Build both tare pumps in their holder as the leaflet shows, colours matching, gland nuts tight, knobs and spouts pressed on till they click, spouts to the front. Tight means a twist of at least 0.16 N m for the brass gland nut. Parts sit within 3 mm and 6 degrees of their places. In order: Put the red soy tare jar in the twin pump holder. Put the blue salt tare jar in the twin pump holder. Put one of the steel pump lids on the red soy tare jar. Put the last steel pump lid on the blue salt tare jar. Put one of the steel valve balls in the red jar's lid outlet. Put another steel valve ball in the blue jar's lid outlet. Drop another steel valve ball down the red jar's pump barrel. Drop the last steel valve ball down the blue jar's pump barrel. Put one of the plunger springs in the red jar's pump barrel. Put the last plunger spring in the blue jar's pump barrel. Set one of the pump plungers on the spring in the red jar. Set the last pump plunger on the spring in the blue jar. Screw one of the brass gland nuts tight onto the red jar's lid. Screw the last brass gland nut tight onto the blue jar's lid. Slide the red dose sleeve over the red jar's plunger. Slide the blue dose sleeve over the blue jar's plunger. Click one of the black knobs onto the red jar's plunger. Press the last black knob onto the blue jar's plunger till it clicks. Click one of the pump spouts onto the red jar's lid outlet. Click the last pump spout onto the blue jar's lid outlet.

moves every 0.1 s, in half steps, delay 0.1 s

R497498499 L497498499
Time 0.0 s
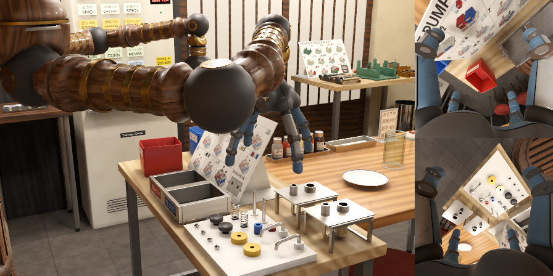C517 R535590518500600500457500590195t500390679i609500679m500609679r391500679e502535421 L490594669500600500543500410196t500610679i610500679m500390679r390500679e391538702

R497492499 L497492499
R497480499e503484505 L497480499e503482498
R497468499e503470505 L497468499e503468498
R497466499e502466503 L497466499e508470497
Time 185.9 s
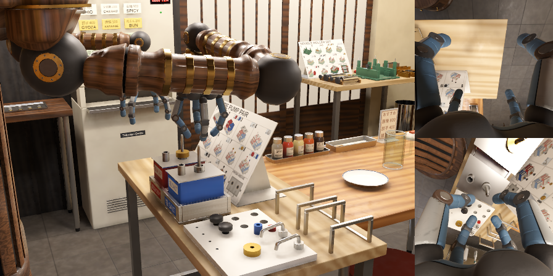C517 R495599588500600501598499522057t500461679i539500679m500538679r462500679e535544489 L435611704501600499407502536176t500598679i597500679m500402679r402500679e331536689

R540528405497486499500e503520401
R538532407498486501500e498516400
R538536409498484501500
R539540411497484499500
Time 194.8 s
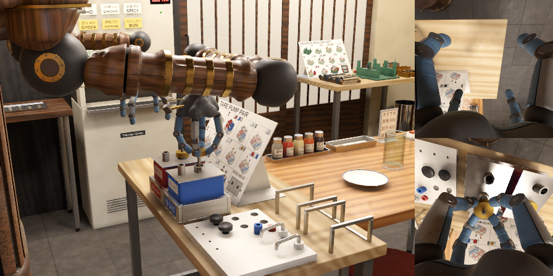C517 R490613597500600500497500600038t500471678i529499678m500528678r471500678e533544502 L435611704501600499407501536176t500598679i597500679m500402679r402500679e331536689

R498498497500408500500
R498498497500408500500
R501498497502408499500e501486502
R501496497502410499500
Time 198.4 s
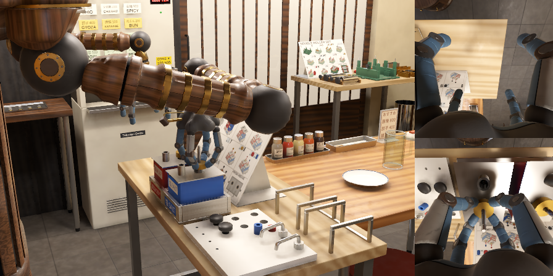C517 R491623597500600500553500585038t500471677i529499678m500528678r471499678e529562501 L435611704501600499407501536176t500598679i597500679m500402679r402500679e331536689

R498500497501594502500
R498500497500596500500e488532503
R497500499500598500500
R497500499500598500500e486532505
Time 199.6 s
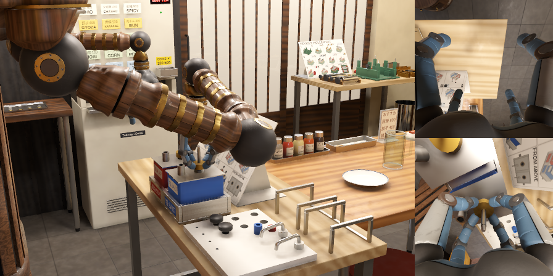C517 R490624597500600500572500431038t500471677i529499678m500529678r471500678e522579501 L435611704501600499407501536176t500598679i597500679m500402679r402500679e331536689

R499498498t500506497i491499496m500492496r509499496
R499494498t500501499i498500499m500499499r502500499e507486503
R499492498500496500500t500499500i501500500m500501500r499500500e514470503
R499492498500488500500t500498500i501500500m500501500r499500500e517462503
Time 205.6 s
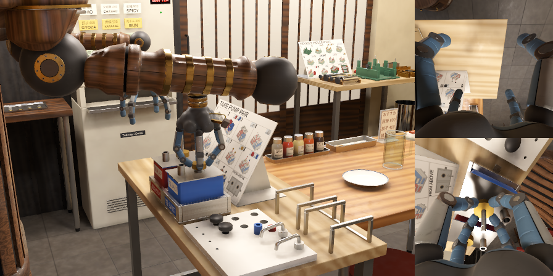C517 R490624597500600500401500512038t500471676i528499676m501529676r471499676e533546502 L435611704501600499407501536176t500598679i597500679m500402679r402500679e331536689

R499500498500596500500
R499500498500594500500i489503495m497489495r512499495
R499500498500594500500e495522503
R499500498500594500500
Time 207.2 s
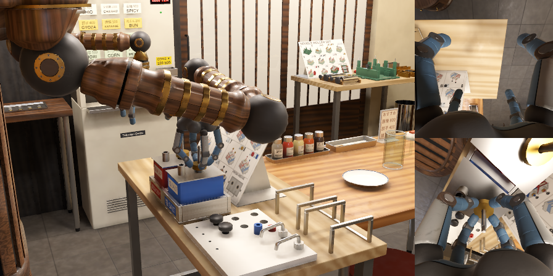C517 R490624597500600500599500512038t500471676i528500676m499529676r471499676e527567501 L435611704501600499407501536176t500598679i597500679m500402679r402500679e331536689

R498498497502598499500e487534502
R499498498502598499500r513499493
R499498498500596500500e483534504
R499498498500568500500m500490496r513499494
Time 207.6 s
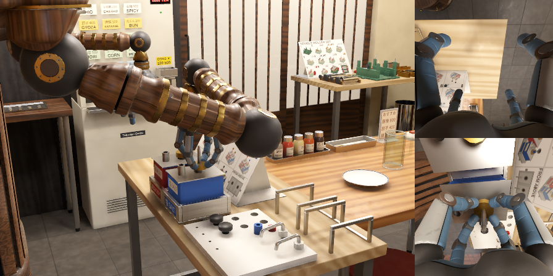C517 R490624597500600500581500441038t500471676i528500676m500529676r471499676e524575501 L435611704501600499407501536176t500598679i597500679m500402679r402500679e331536689

R498498497500528500500
hold
hold
R499494498502500499500t500504498i493500497m500493497r508499496e507484503
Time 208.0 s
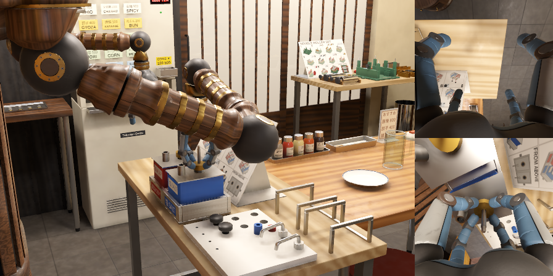C517 R490624597500600500573500432038t500471676i529500676m500529676r471499676e523577501 L435611704501600499407501536176t500598679i597500679m500402679r402500679e331536689

R499490498t500501499i498500499m500498499r502500499e514470503
R498490497500492500500t500499500i501500500m500501500r499500500e517462503
R498490497500476500500t500499500i501500500m500501500r499500500e514466503
R499494498500448500500t500498500i501500500m500502500r498500500e511470502
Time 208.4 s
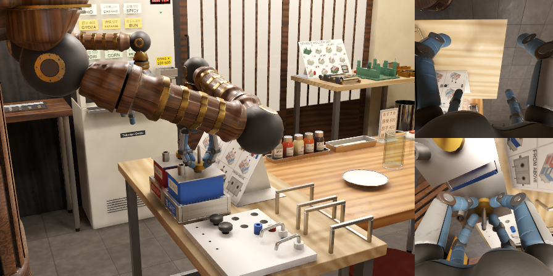C517 R490622597501600500578500438040t500470676i530500677m500530677r471499676e526569501 L435611704501600499407501536176t500598679i597500679m500402679r402500679e331536689

R501498497500420500500t500499500
R501498497501408502500i501500500e510470500
R498500497500406500500
R499498498500406500500t500498501i503500501m500503501r497501501
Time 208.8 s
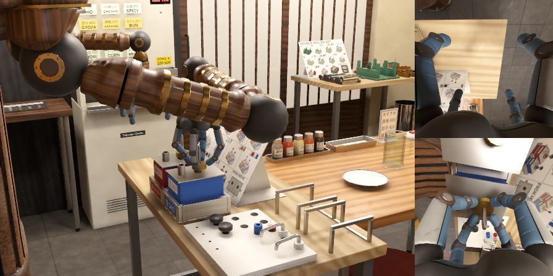C517 R490622597501600500600499498042t500469676i531500677m500531677r469499676e529563501 L435611704501600499407501536176t500598679i597500679m500402679r402500679e331536689

R498498497500404500500t500496502i504500502m500504502r496501502e508470504
R501498497500404500500t500495502i505500502m500504502r496501502
R501498497500406500500m500503501r497501501e506472505
R499498498500406500500
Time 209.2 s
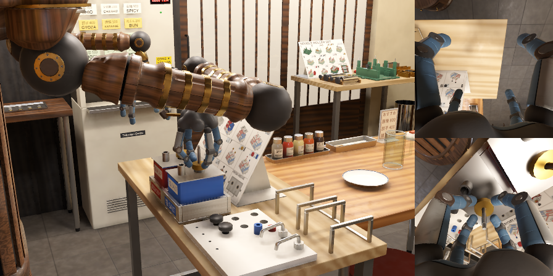C517 R490622597501600500576500566051t500464678i535500679m500535679r465500678e530557501 L435611704501600499407501536176t500598679i597500679m500402679r402500679e331536689

R498498497500406500500e505476504
R499498498500406500500i501500500m500501500
R499498498500406500500r499500500e505476504
R498498497500406500500
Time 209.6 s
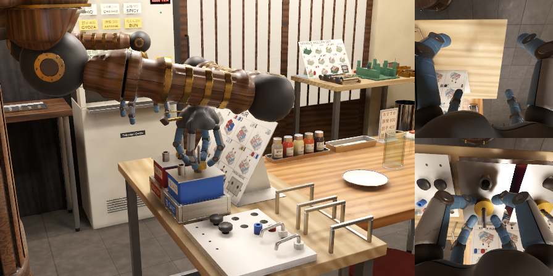C517 R490622597500600500513500599053t500464678i536500679m500536679r464500678e532551501 L435611704501600499407501536176t500598679i597500679m500402679r402500679e331536689

R499498496500406500500
R501500497500406500500e502480506
R501500497500406500500
R498500497500406500500e502480506
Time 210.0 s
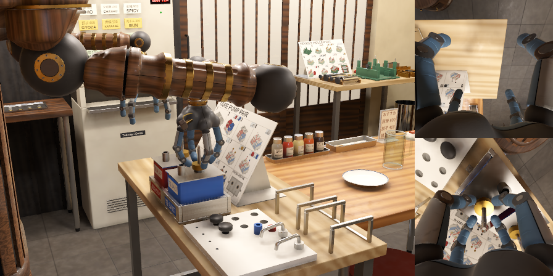C517 R490622597500600500444500583053t500464678i535501678m500537679r463500678e532547502 L435611704501600499407501536176t500598679i597500679m500402679r402500679e331536689

R498498497500406500500i502499501
R499496498500406500500e502480506
R499498498500406500500
R499498498502406499500
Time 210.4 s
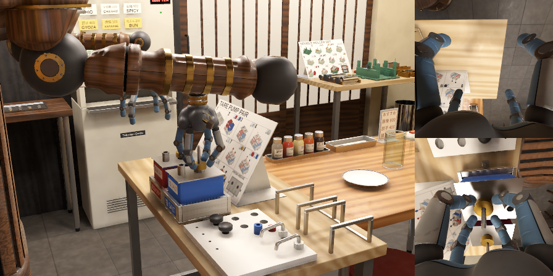C517 R490622597500600500403500525053t500464678i537500679m500537679r463500678e533543502 L435611704501600499407501536176t500598679i597500679m500402679r402500679e331536689

R501498497502406499500r500500501e501484504
R499498496500404500500
R498498497500404500500e501486504
R498500497500406500500
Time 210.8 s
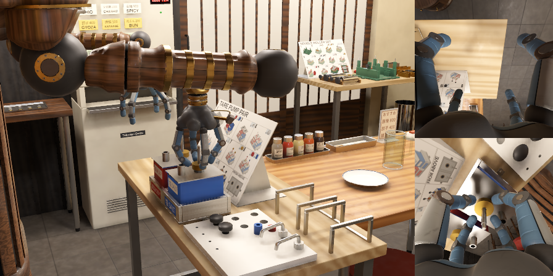C517 R490622597500600500411500454051t500464678i537500679m499534678r463500679e533540503 L435611704501600499407501536176t500598679i597500679m500402679r402500679e331536689

R499500496502406499500e501486502
R501498497502406499500
R501498497500406500500e498486508
R498498497500406500500
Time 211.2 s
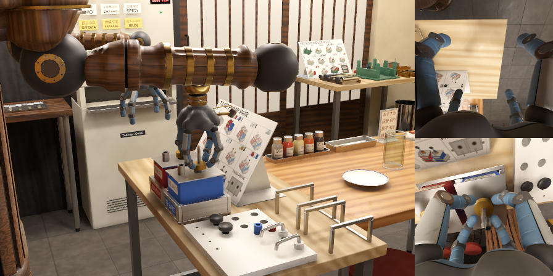C517 R490622597500600500463500407053t500464678i537500679m500536678r463500679e533536503 L435611704501600499407501536176t500598679i597500679m500402679r402500679e331536689

R499498498502406499500
R501500497500414500500i498500499m500499500r502500499e499492506
R501506497500436500500t500503499i494500498m500495499r507500498
R499508498501460502500t500499500i499500499m500500501r502500499
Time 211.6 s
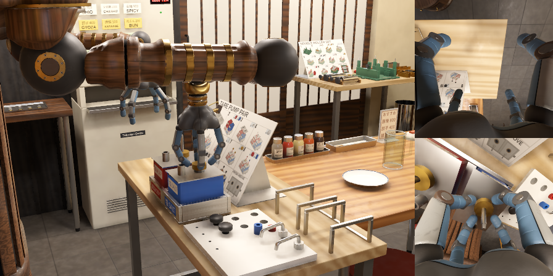C517 R491623597500600500525500403051t500464678i535500678m500535678r466500678e533535504 L435611704501600499407501536176t500598679i597500679m500402679r402500679e331536689

R498506497501482502500t500500501i501500501m500501501r498500501
Rt500499501r494502502
hold
R498502494501500497500t500504500i497500500m500495500r496502502
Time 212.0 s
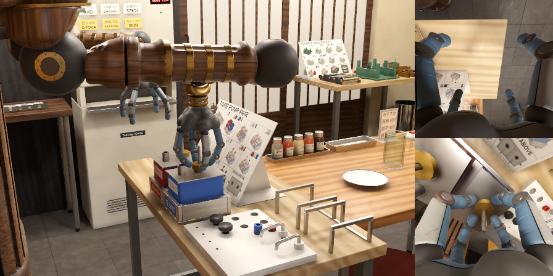C517 R490624597499600500533500405052t500464679i536500679m500536679r468498677e533535503 L435611704501600499407501536176t500598679i597500679m500402679r402500679e331536689

Rt500505500i494500500
Rt500505500m500494500
Rt500505500i494500500m500499500
Rt500502499i497500498m500496498r500503500
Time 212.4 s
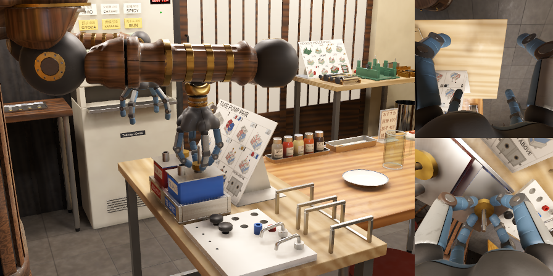C517 R490623597500600500533500406043t500470679i531500680m500532680r469497678e533535503 L435611704501600499407501536176t500598679i597500679m500402679r402500679e331536689

Rt500506497i491500496m500489495r507503498
Rt500510494i485500492m500482491r513503494
Rt500511494i483501491m500481491r515503493
R498500497500512500500i483501492
R498500497500548500500r513503494e499504503
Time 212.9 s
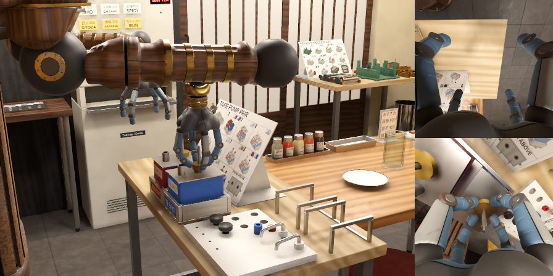C517 R490624597500600500532500405040t500471678i530499678m500531679r471498677e533536503 L435611704501600499407501536176t500598679i597500679m500402679r402500679e331536689

R499500496500582500500
R498500497500594500500t500509496i484503493m498482492r514499494e498514504
R498500497500594500500
R498500497500594500500i484505493m497482492e498512504
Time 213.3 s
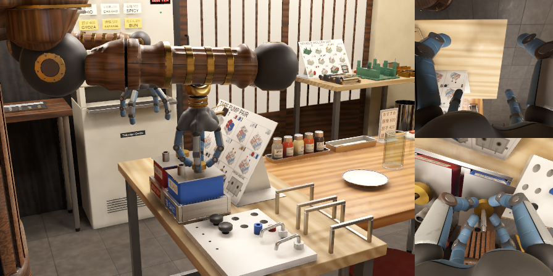C517 R490624597500600500473500404039t500471678i530498678m502530678r471499677e533538503 L435611704501600499407501536176t500598679i597500679m500402679r402500679e331536689

R499500498500594500500
R499500498500594500500
R498498497500594500500e498516501
R497498499500594500500
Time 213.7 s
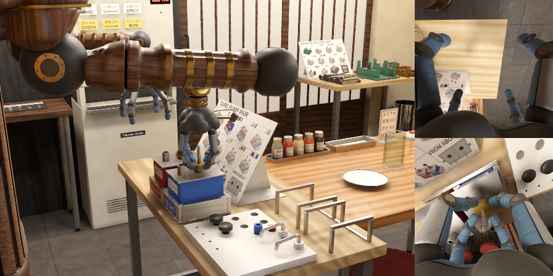C517 R490624597500600500416500445039t500471678i529500678m502530678r470499677e533541502 L435611704501600499407501536176t500598679i597500679m500402679r402500679e331536689

R498500501500596500500i486502493m494484492r515497493e496516508
R500502500499596498500i487501494m492485493
R499502498499594498500
R500502500500594500500e496518505
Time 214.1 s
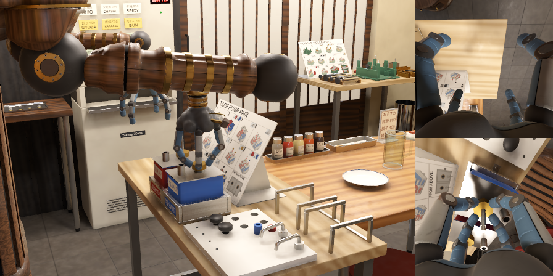C517 R490623597500600500401500514037t500471678i527501677m500528678r471498677e533545502 L435611704501600499407501536176t500598679i597500679m500402679r402500679e331536689

R500502500502594499500
R502502499502594499500
R501502497500594500500i488499494m498486493e497520499
R501502497500594500500
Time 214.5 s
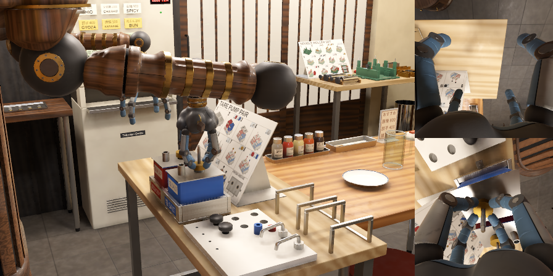C517 R490624597500600500435500576037t500471678i527501677m499528678r471498677e532548501 L435611704501600499407501536176t500598679i597500679m500402679r402500679e331536689

R501502497500594500500
R501502497500596500500e496522501
R501502497500596500500
R501502497500594500500
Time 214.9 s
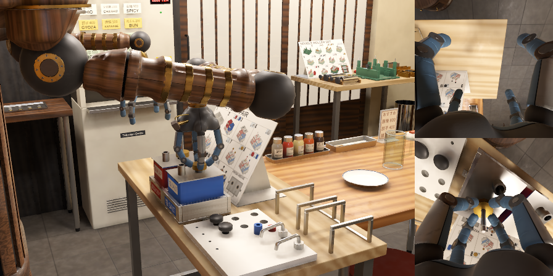C517 R490624597500600500501500600037t500471678i527501677m499528678r471498677e531553501 L435611704501600499407501536176t500598679i597500679m500402679r402500679e331536689

R499500496500594500500t500510496i488499495r515498493e494524502
R498502497500594500500
R498502497500594500500
R498500497500594500500e491530501
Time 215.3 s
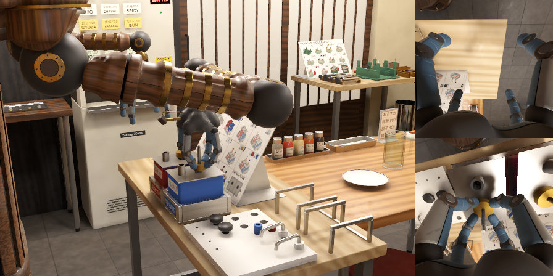C517 R490624597500600500567500574037t500471678i527501677m499528678r471498677e530559501 L435611704501600499407501536176t500598679i597500679m500402679r402500679e331536689

R498500497500594500500t500510495i488498494m499487494r516498492
R498502497500594500500e491530501
R498502497500596500500
R498500497500596500500e488532503
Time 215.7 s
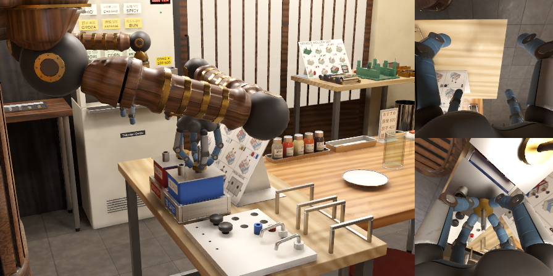C517 R491624597500600500599500511037t500471678i528500678m499528678r471497677e528566501 L435611704501600499407501536176t500598679i597500679m500402679r402500679e331536689

R498500497500598500500
R498502497500598500500e485534503
R496500498500586500500
R496500498502548499500
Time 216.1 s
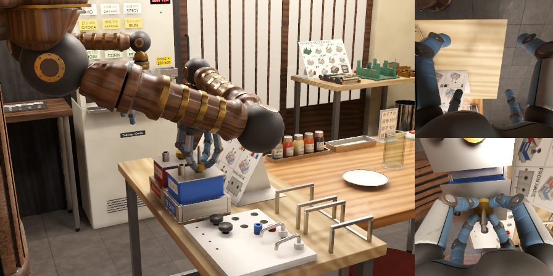C517 R491624597500600500581500442037t500471678i528500678m500528678r472497676e525573501 L435611704501600499407501536176t500598679i597500679m500402679r402500679e331536689

R496500498502514499500
hold
hold
R497496499t500507497i492499497m499492497r510499496
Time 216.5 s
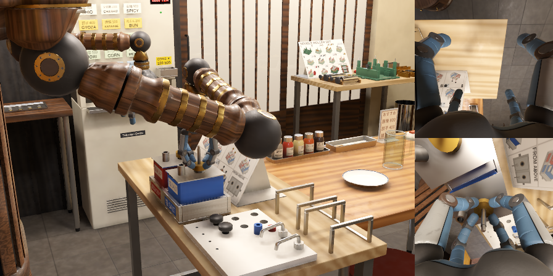C517 R491624597500600500572500431037t500471678i528500678m500528678r472497676e525574500 L435611704501600499407501536176t500598679i597500679m500402679r402500679e331536689

R497492499t500502499i498500499m500498499r502500499
R499492498500490500500t500499500i501500500m500501500r499500500
R498494497500476500500t500498500i502500500m500501500r498500500
R498498497500446500500t500496500i503500500m500502500r496500501e511474502
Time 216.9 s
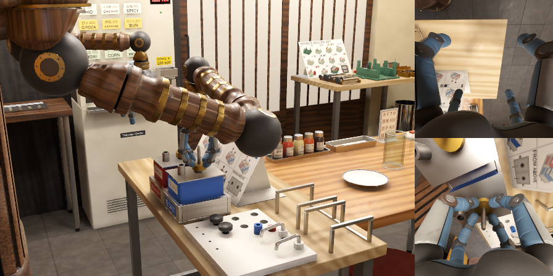C517 R490622597500600500578500438039t500471678i529500678m499529678r472497676e525573501 L435611704501600499407501536176t500598679i597500679m500402679r402500679e331536689

R499498498500416500500t500496500i503500500m500503500r496500500
R501498497500404500500t500496500i504500500m501504500r497500500e514464500
R499498498500404500500i503500500r499500500
R501498497501406502500t500498501i504500501m500504501r498502502e510470500
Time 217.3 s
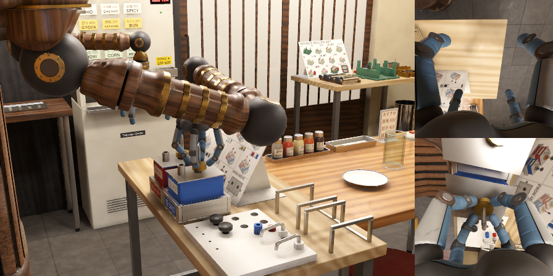C517 R490622597501600500600499501047t500466678i533500678m500533678r468496676e528565501 L435611704501600499407501536176t500598679i597500679m500402679r402500679e331536689

R499498498501406502500t500498501m500503500r497503502
R501498497500406500500t500498501i503500501r496503502e508470502
R499498498500406500500
R499498498500406500500
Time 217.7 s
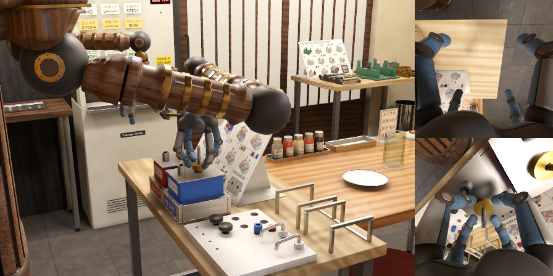C517 R490622597500600500575500567052t500464679i536500679m500536678r465500678e530559501 L435611704501600499407501536176t500598679i597500679m500402679r402500679e331536689

R498498497500406500500t500499500e507474503
R499498496500406500500
R501498497500404500500e505476504
R499498498500404500500
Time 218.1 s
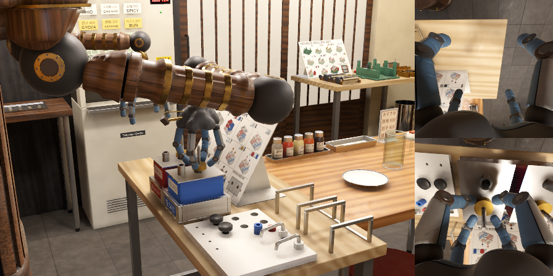C517 R490622597500600500511500599053t500463679i536500679m500536678r464500678e531553501 L435611704501600499407501536176t500598679i597500679m500402679r402500679e331536689

R499498498500406500500r499500500e505474504
R498498497500406500500
R498498497500406500500
R498500497500406500500e502484503
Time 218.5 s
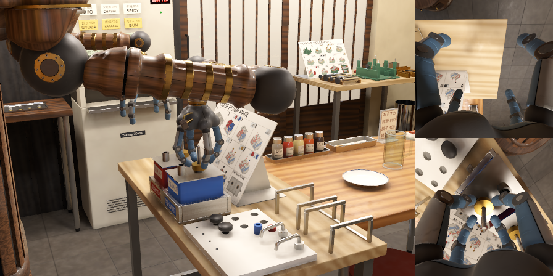C517 R490622597500600500443500582053t500463679i535501678m500536678r463500678e532548502 L435611704501600499407501536176t500598679i597500679m500402679r402500679e331536689

R501500497500406500500
R499498498500406500500e504476502
R499498498502406499500
R499498496500406500500
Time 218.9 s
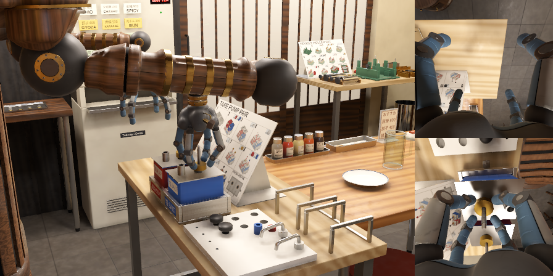C517 R490622597500600500403500523053t500463679i536500679m500536678r463500678e533544502 L435611704501600499407501536176t500598679i597500679m500402679r402500679e331536689

R499498496500406500500e501486504
R499498498500406500500
R499498498500406500500e500484507
R498500497500406500500m501501501
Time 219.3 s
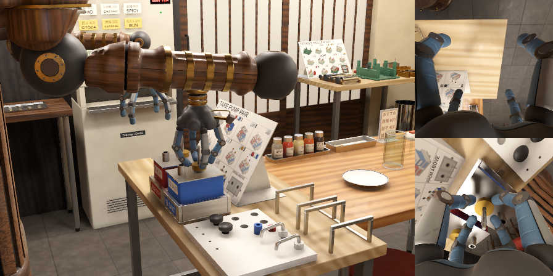C517 R490622597500600500412500453051t500463679i536500679m499534678r463500678e533540503 L435611704501600499407501536176t500598679i597500679m500402679r402500679e331536689

R499500496502406499500e501484502
R501498497503406501500
R501496497500406500500
R498498497500406500500e498490508
